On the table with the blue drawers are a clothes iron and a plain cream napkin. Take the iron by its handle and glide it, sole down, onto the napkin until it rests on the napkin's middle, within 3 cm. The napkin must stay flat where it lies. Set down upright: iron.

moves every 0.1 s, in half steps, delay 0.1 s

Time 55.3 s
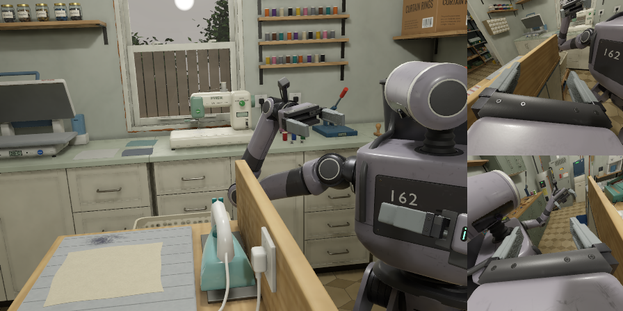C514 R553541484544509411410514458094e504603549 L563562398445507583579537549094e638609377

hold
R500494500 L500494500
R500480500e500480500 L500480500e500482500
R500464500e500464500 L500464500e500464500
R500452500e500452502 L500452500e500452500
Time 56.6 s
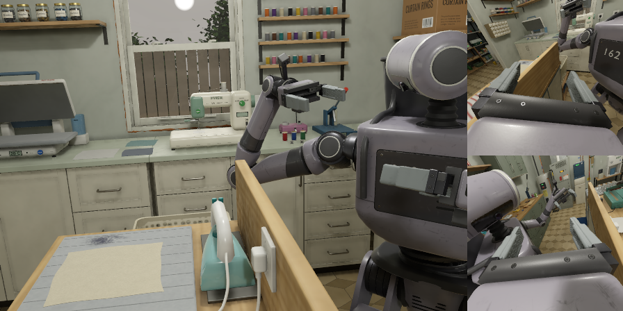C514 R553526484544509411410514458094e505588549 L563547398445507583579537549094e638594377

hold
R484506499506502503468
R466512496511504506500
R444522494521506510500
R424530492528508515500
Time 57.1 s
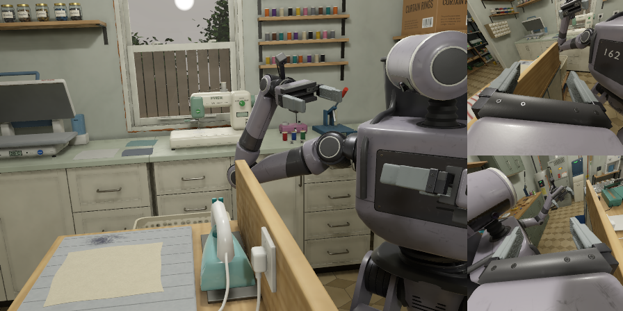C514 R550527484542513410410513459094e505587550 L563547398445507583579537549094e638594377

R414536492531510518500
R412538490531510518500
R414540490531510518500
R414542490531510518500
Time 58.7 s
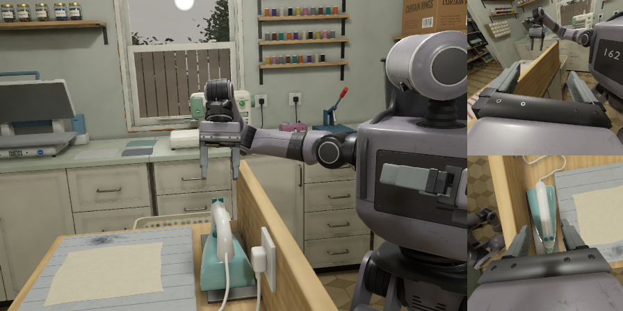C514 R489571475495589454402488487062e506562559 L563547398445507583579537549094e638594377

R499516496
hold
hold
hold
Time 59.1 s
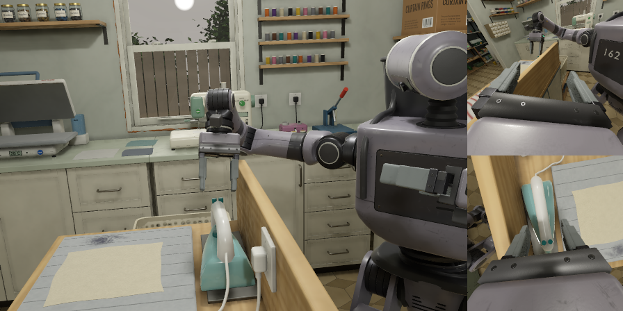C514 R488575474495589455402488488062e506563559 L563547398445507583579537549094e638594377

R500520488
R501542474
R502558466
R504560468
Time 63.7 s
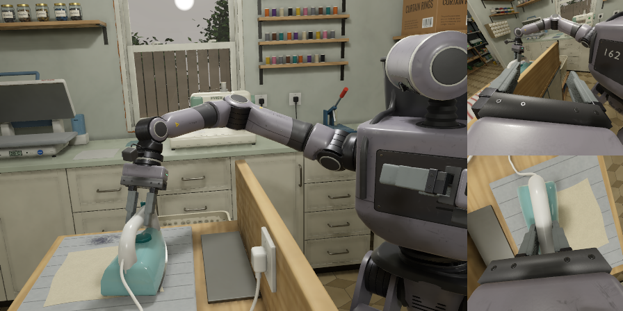C514 R441589460486589457401487507029e500538535 L563547398445507583579537549094e638594377

R421500498500502500500
R434500496
R453500500
R469500500
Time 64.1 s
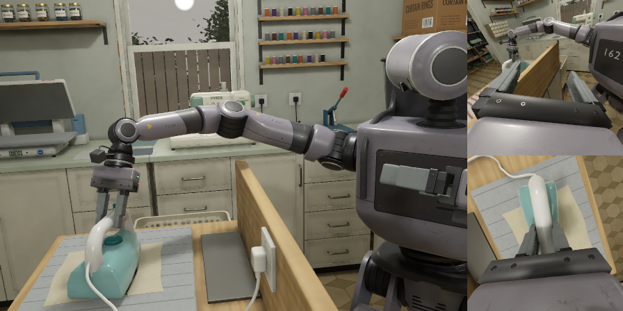C514 R424589458486589457401488508029e495542515 L563547398445507583579537549094e638594377

hold
hold
hold
R498504502500502500533
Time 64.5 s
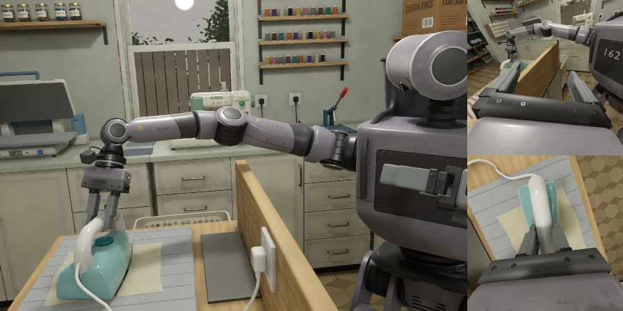C514 R422589458485589457401487508029e495544512 L563547398445507583579537549094e638594377

hold
R498502502
hold
R500500502
R502496502
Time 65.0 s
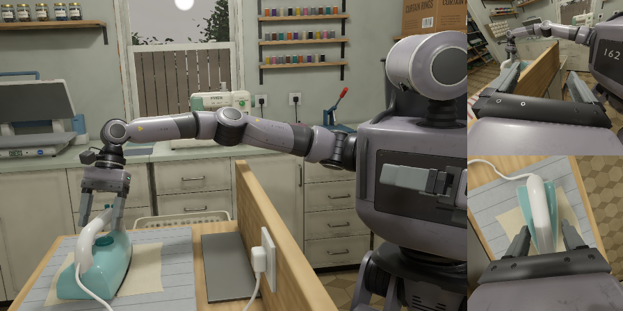C514 R421589458485589457401487509062e495544512 L563547398445507583579537549094e638594377

R503486507
R504474511498500502532
R511450520497500506500
R517432530496500509500
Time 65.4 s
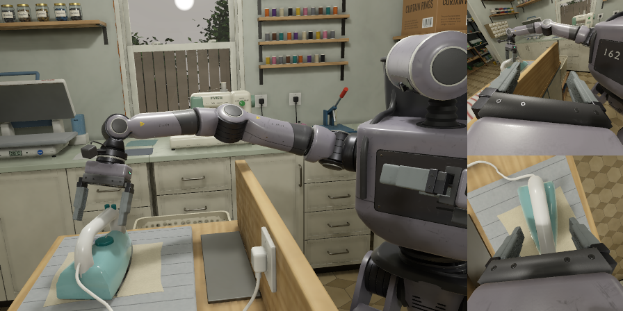C514 R422584461483588456401486509094e496540517 L563547398445507583579537549094e638594377

R524420533496500511500
R533418532496500511500
R544422528496500509500e525478576
R550430525496500509500
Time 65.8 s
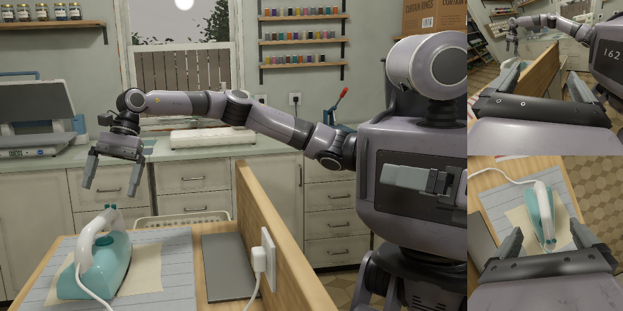C514 R428569467477586454403479510094e500534529 L563547398445507583579537549094e638594377

R543448520497498508500
R532468514499498504500
R517486505500500502500
hold
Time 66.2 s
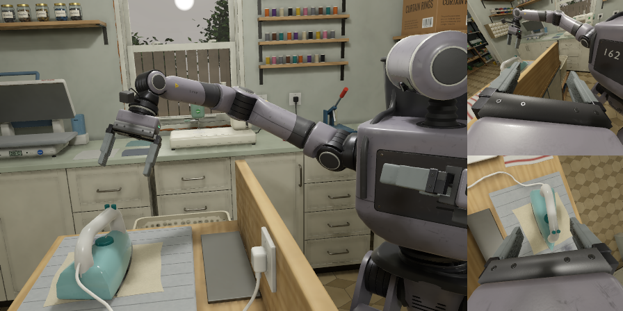C514 R436559471472583452404474510094e504533542 L563547398445507583579537549094e638594377

hold
R498500500
hold
hold
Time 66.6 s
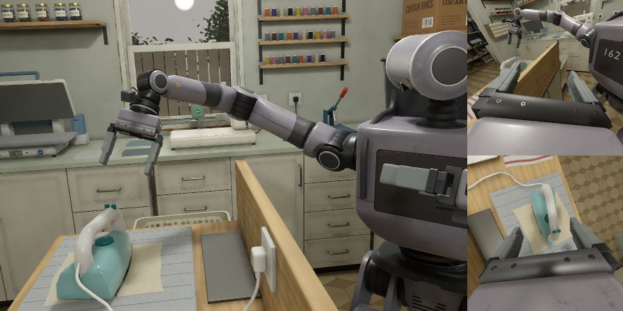C514 R436559471472583452404474510094e504533542 L563547398445507583579537549094e638594377

hold
hold
hold
hold
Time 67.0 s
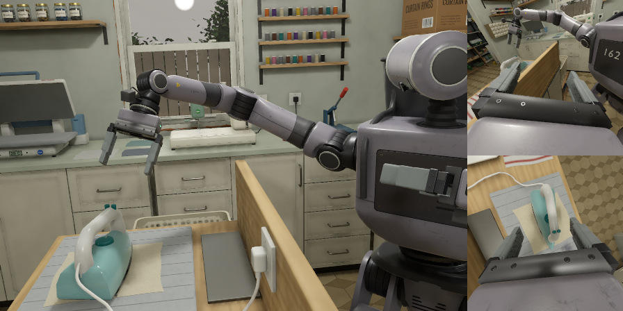C514 R436559471472583452404474510094e504532542 L563547398445507583579537549094e638594377

hold
hold
hold
hold
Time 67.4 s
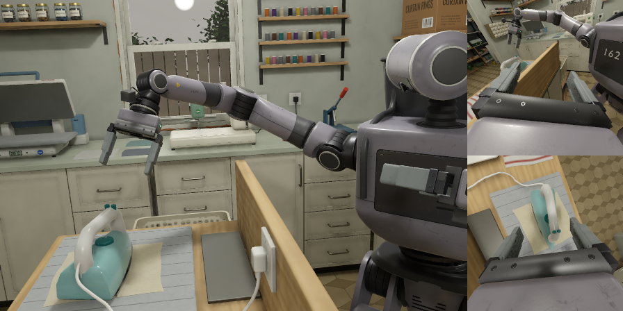C514 R436559471472583452404474510094e504532542 L563547398445507583579537549094e638594377

done
